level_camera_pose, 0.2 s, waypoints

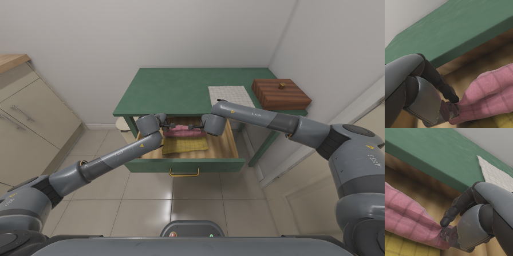R 56 529 456, -12 98 15, 11 -13 98, 0, tips 16 40 122, 24 55 123, 6 45 63, -14 43 56. L -142 530 466, 12 98 16, 12 15 -98, 0, tips 15 -31 124, 23 -46 123, 6 -45 63, -14 -43 56. Base. Head 0 49. Camera 1285, 0 75 66, 100 0 0
R514632364488598515511487598000t500500500i500500500m500500500r500500500 L465632367512598516512515402000t500500500i500500500m500500500r500500500 B500500500 E500500

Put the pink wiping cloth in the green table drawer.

R514636359487598512511490599000t501503500i500496499 L465636362512598512512511401000t502490498i499508496r500501501
